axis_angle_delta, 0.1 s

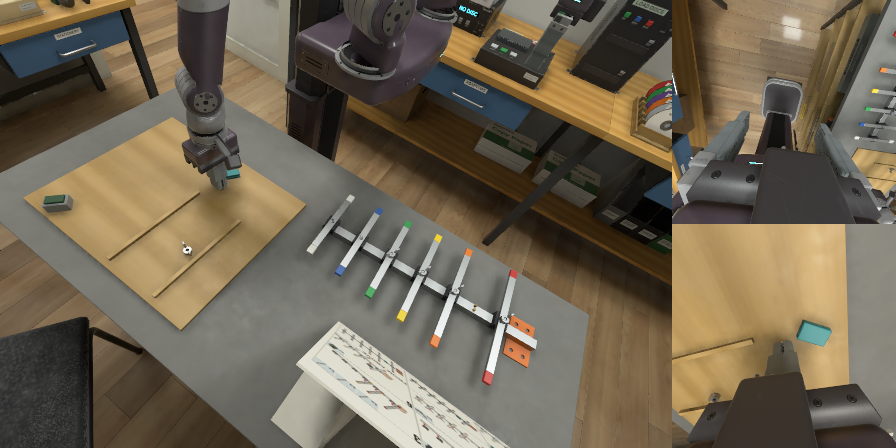R -86 -497 31, 0 -1 -100, 9 100 -1, 3. L 348 25 322, 0 0 -100, 0 -100 0, 94. Base. Camera 323 -799 593, -20 54 -81, 82 55 16

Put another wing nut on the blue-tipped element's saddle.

right position: 0.0 0.0 0.0; rotation: -0.57 0.77 -0.27 0.2; gripper: 0.0
left position: 0.0 0.0 0.0
base: 0.0 0.0 0.0
